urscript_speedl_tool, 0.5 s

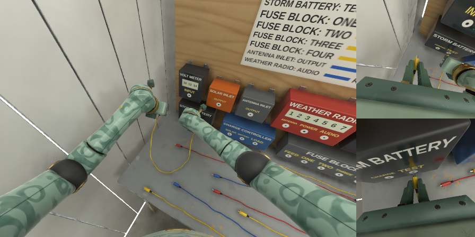R 103 600 495, 27 82 50, 89 0 -46, 11. L -83 458 465, 17 82 55, 96 0 -29, 11. Base. Head 0 47. Camera 1477, 0 74 68, 100 0 0

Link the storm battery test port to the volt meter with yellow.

speedl(in_tool([0.032, 0.000, 0.021, 0.00, 0.00, 0.00]), a=5) # right
rq_move(255) # right
speedl(in_tool([0.000, 0.000, 0.000, 0.00, 0.00, 0.00]), a=5) # left
rq_move(255) # left
set_base([0.000, 0.000, 0.000])
set_head([0.00, 0.00])
